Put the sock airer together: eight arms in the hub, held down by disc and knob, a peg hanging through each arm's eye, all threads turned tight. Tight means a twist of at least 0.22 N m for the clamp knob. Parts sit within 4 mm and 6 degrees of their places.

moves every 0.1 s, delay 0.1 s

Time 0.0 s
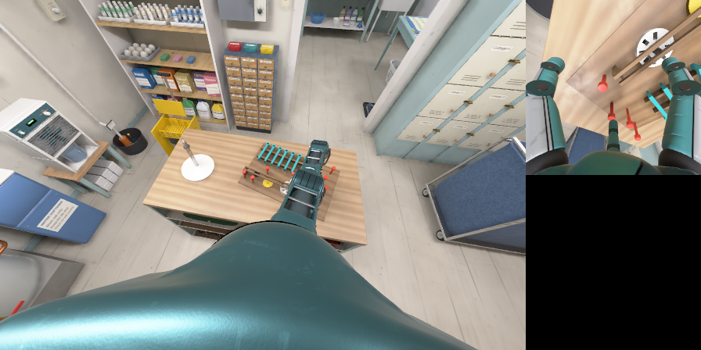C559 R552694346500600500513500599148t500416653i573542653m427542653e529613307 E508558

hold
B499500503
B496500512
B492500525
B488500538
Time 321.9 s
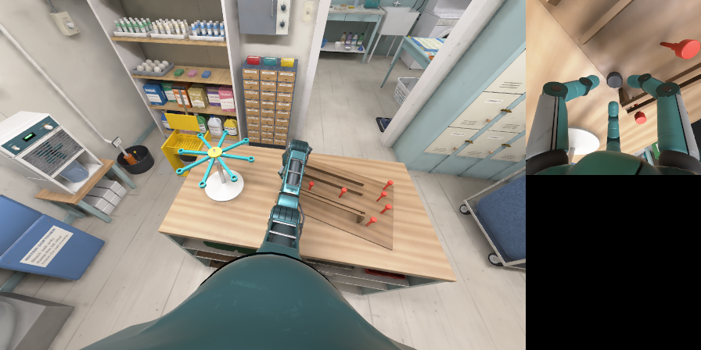C553 R531671382501600500498500400048t500467652i528516653m472516653e514625302 E503552

R500510499
hold
R500501500
hold
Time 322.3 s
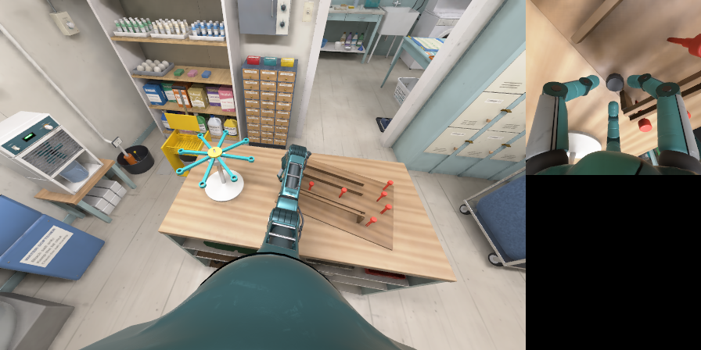C553 R531675381501600500496500400048t500467652i528516653m472516653e514627300 E503552

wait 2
R500505500500500501500
R500510500
R500516499
R500519500
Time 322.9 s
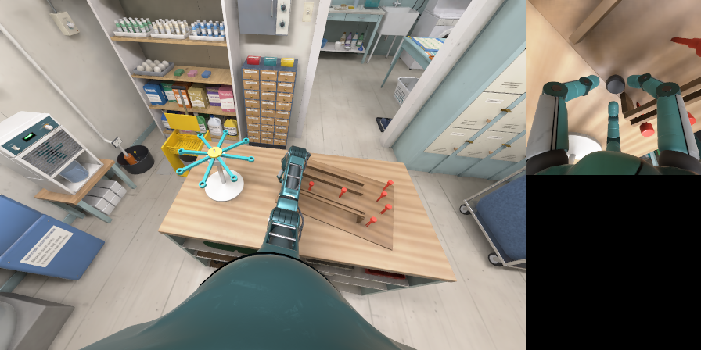C553 R531679381500600500496500400048t500467652i528516653m472516653e514627300 E503552

R500516500
R500509500
R499504500
hold
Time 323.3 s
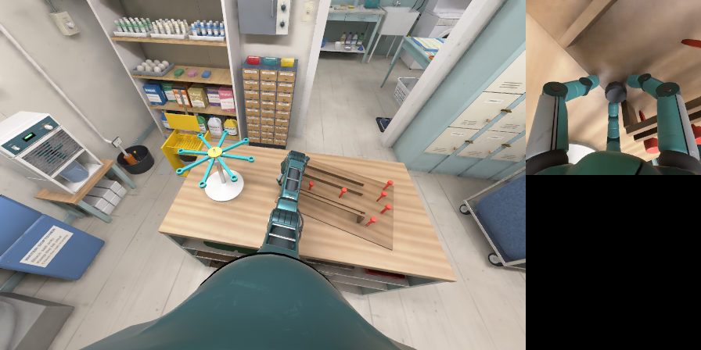C553 R531683381500600500496500400048t500467652i528516653m472516653e514627300 E503552

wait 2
Rt500504500i495497500m505497500
hold
Rt500504500
Rt500504500i495497500m505497500
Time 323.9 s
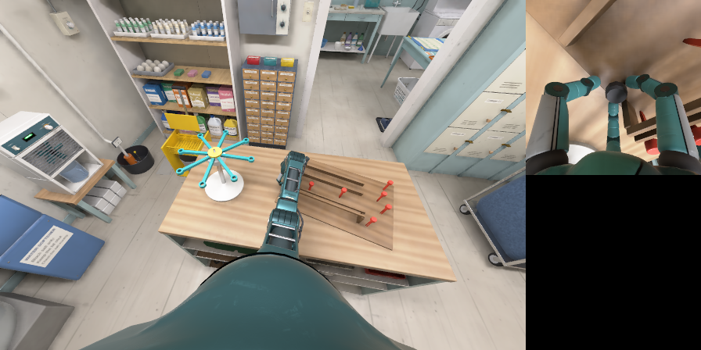C553 R530683381500600500496500400040t500471652i524514653m476514653e514627300 E503552

Rt500504500i495497500m505497500
Rt500504500i499500499m501500499
Rt500504500i500500499m500500499
Rt500504500
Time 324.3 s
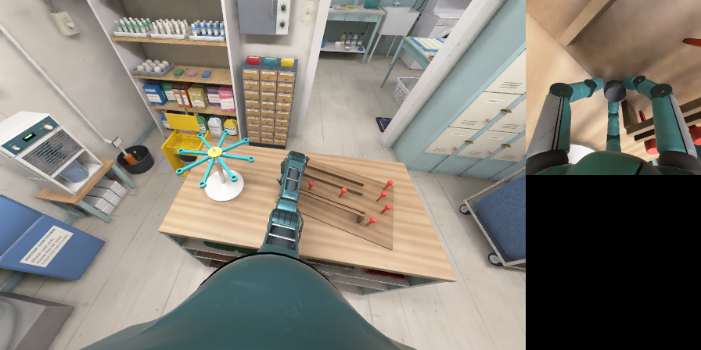C553 R530683381500600500496500400034t500475652i522513653m478513653e514627300 E503552

Rt500504500
Rt500504500
R500497500t500504500
R500494500t500506498i492495497m508495497
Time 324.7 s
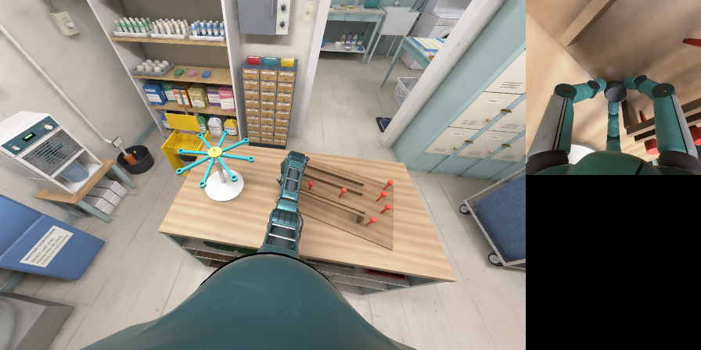C553 R530683381500600500496500400032t500480652i523513652m477513652e514627300 E503552

R500488500t500515492i478488489m521488489
R500482500t500523486i467481479m531482480
R497476504500492496500t500521488i470483481m528484483
R491474510500480490500t500515492i475486486m522488488
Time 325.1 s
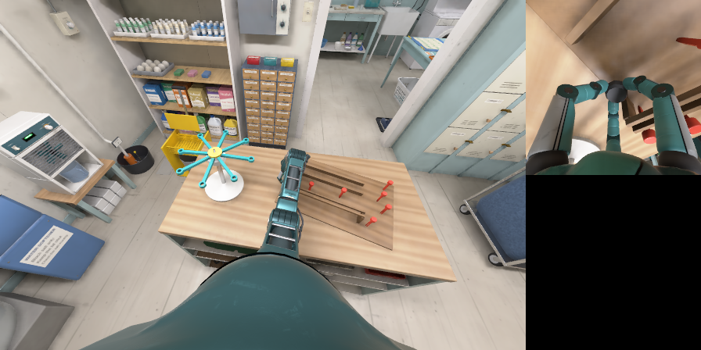C553 R530677381500600500497500400027t500483651i522513652m480512651e514627300 E503552

R485470518500470485500
R481467524501463482500t500515492i474485485m522488488
R480465528502460480500m523488488
R479465530504460479500t500518490i471483482m526486485
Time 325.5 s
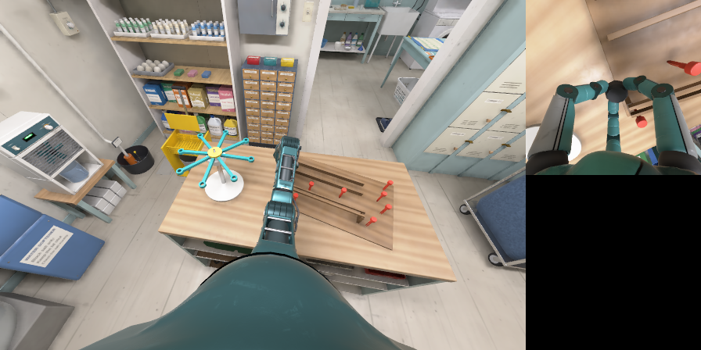C553 R525666388519598505535497406027t500483651i522513652m480512651e510623305 E503552

R478463531505460478500t500521488i468482479m529484482
R476463532506461478500t500522487i467481477m531483480
R475462534507461477500m531484480
R474463534508462476500m530484480
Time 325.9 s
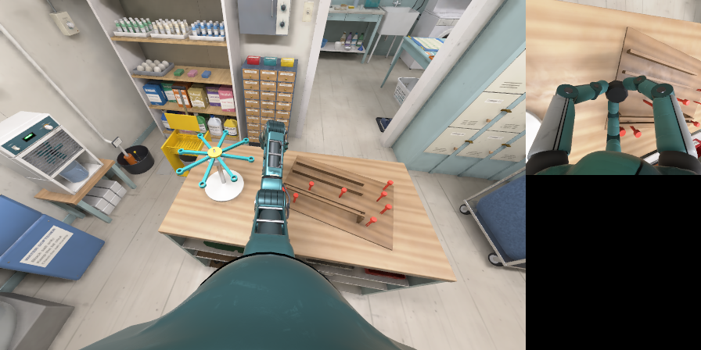C553 R516650402540587529579484441027t500483651i522513652m480511651e503616312 E503552

R475463533508463474500m530484480
R477464532508464473500m531484480
R482467530508466471500m531484480
R489471528508467469500m531484480
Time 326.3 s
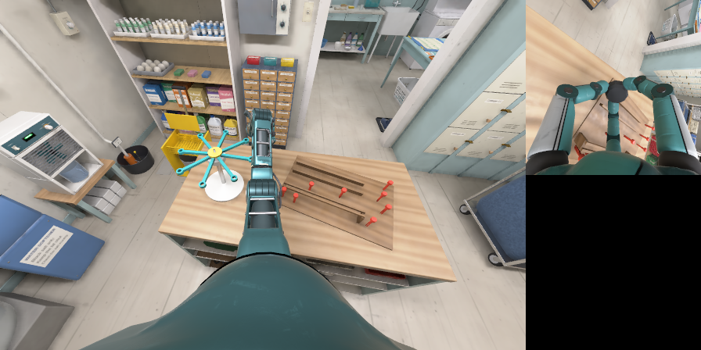C553 R506634417544565562588455485026t500483651i522512652m480511651e498609316 E503552

R499477524507469467500m531484480
R512483520505472465500m531485480
R529492514502475462500i466481477m531485480
R543501508499477460500m531485480
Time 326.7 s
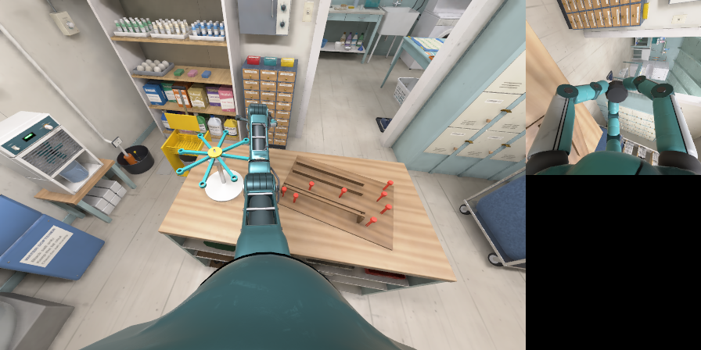C553 R505623429535538586556418513026t500483651i522512652m480511651e497605318 E503552

R552510499495478460500m531485480
R555517491491478461500m531485480
R551522484488477463500m531485480
R541526479485475465500m531485480
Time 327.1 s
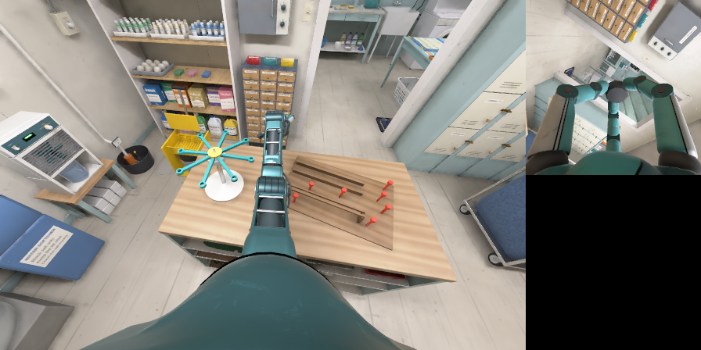C553 R525626429522527594495404528026t500483651i522512652m480511651e506609316 E503552

R525527476482473468500t501521488m531485480
R509527475481470471500t501521488m531486480
R492525476481467474500t501521488i466480476m531486480
R480523477481466477500t501521488m531486480
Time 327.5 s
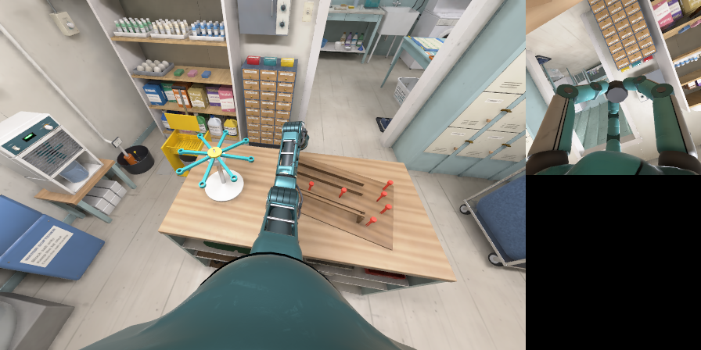C553 R536639418497547588435432534026t500483651i522512652m480511651e513616310 E503552

R470519477482464479500t501521488m531486480
R463517477483462480500t501521488m531486480
R459515477484461480500t501521488i467481477m531487481
R456512478486461481500t501518490i470482480m528488484
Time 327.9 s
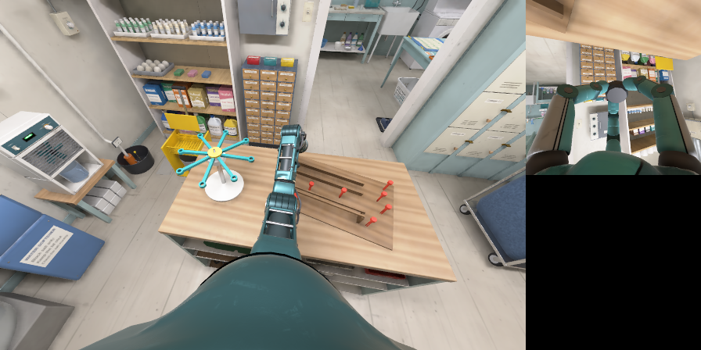C553 R522648408474572564407463503026t500483651i522512652m480511651e510619309 E503552

R455508478487460482500t501514494i475485485m523492489
R455507478488459482500m523492489
R456504479490459482500t501514493m523492488
R457502479491459481500t501515492m523492488
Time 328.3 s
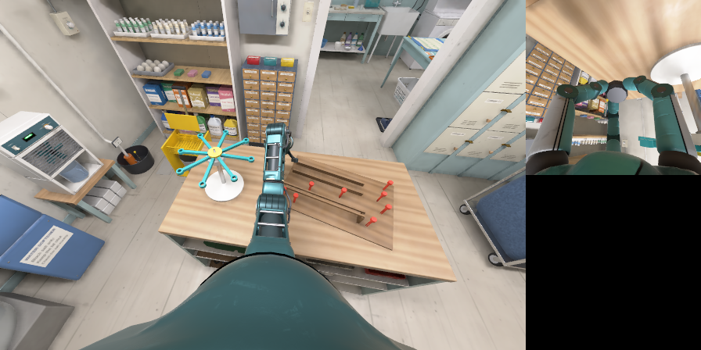C553 R503652397468590531413485453027t500482651i522512652m480512651e502619309 E503552

R460500482492461482500t501515492m523492488
R463499485494463484500t501514492i474485484m523492488
R467497488496467486500t501514493m523492489
R471496490497471487500t501514493m523492489
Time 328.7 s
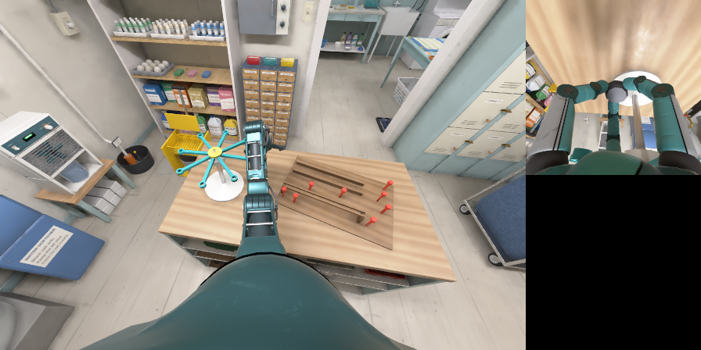C553 R487652389482598507449497414027t500482651i522512652m480512651e493619309 E503552

R475496492498475489500t501514493m523492489
R480496494499480491500t501514493m523492489
R486497497500486494500t501514493m523492489
R491498498500491496500t501514493m523492489
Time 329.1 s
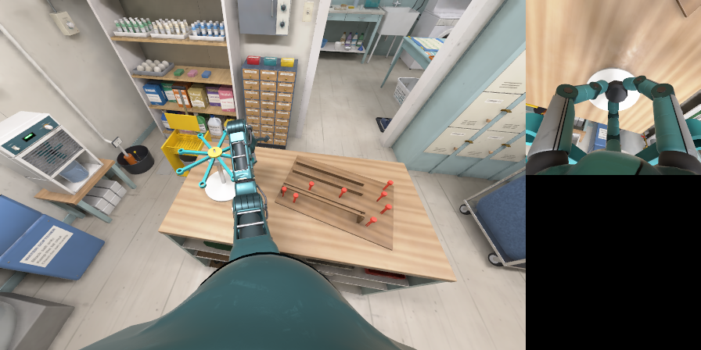C553 R477651386497600501481500402027t500482651i522512652m480512651e487618308 E503552

R495499499499495498500t501514493m523492489
Rt501514494i474484484m523493489
Rt501514494m523493489
Rt501514493m523493488
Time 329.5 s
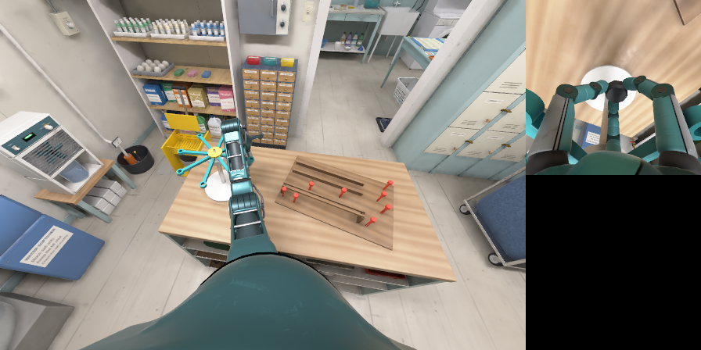C553 R475650385500600500487500401027t500482651i521512652m480512651e486618308 E503552

Rt501514493m523493489
R500498500t501514493m523493489
R500493500t501514493i473484483m523493489e500494499
R500487500t501514493m523493489e500487499
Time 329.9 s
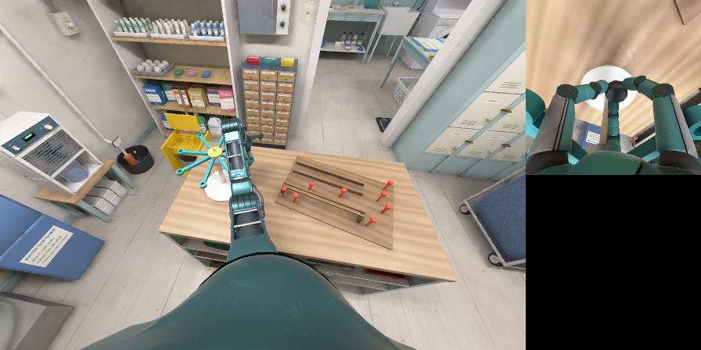C553 R475650385500600500487500401027t500482651i521512652m480512651e486618308 E503552

R500481500t501514493m523493489e500482499
R500476499t501514493m523493489e500480500
R500472500t501515492i472483481m524492487e499478501
R499468501t500519489i472484483m527485483e500477501
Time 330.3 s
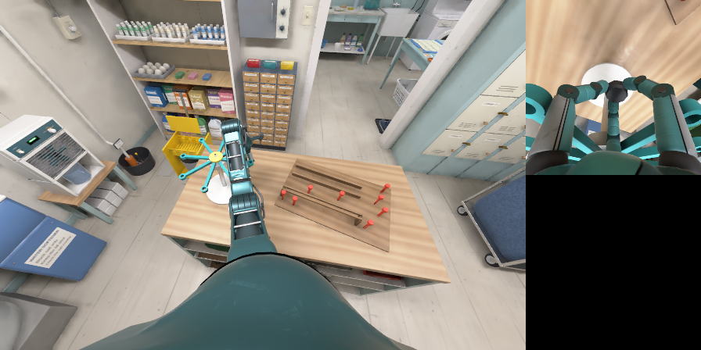C553 R475652384500600498486498401027t500483652i522512652m480512652e486618307 E503552

R502467500503499500500t500520487i470483481m528484481e500477501
R499474498t500522486i469482480m529483480e499478500
R500479500t500518490i473484484m525486485e500479500
R499481502t500515492i476486487m521488488e500480500
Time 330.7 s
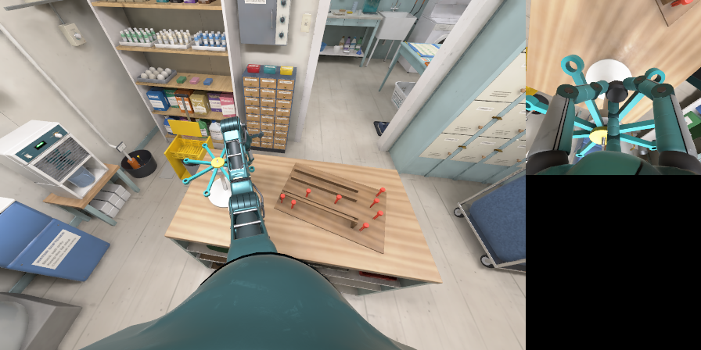C552 R475648386500600500487500401026t500483651i522513652m480511651e485618309 E503552

R500483501e500481500
R501482499e500481499
R501479498e500480500
R500479499e500480500
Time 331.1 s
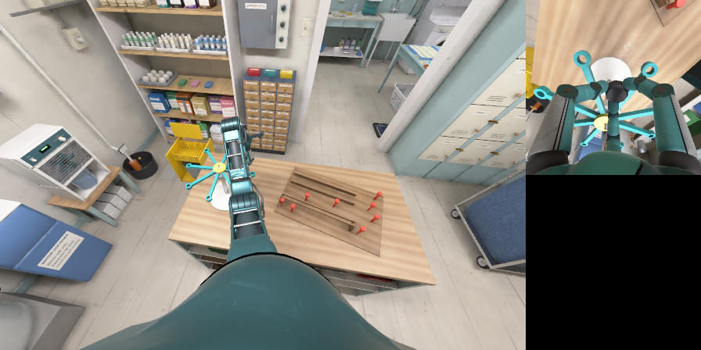C553 R476649385500600500487500401027t500483651i522513652m480511651e486619309 E503552

R500480500e500480500
R500481501e500480500
R500481501e500480500
R500481500e500480500
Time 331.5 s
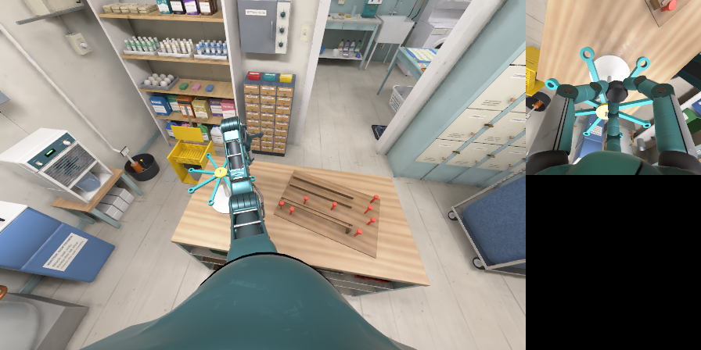C553 R476649385500600500487500401027t500483651i522513652m480511651e486618309 E503552

R500482499e500481499
R500487499e500483498
R500494500
hold
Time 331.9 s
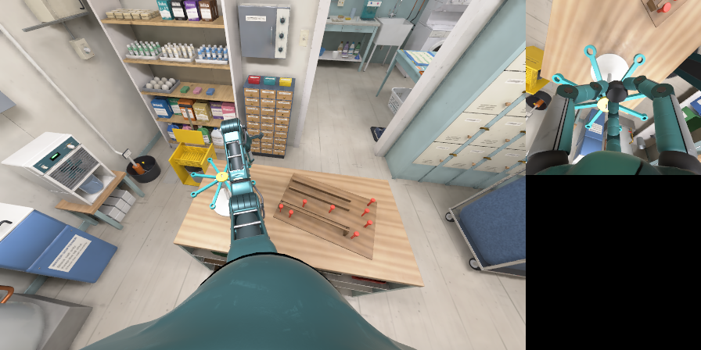C553 R475651386500600500487500401027t500483651i522513652m480511651e486618308 E503552

hold
hold
hold
Ri476485486
B500500507
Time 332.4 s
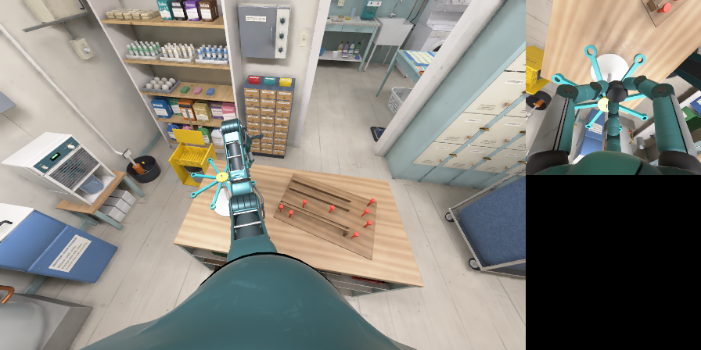C553 R476651385500600500487500401027t500483651i522513652m480511651e486618308 E503552

B500500523
R499500500 B500500542
R497500500 B500500551
B500500549
